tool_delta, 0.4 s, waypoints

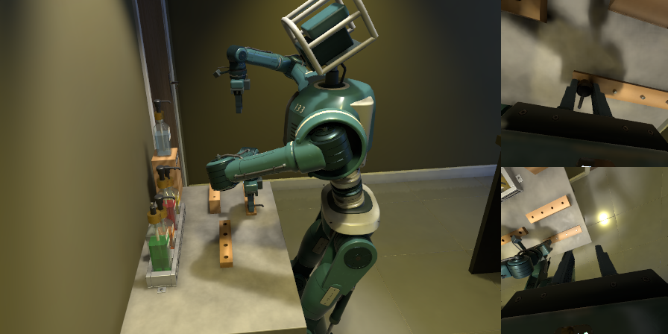R -61 484 1496, -1 100 1, 7 0 100, 40. L -25 794 1267, 0 100 0, -8 0 100, 26. Base. Camera 821, -2 45 90, 100 3 0

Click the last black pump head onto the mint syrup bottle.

R500500500501499499500 L502498467500500501490 B500500500
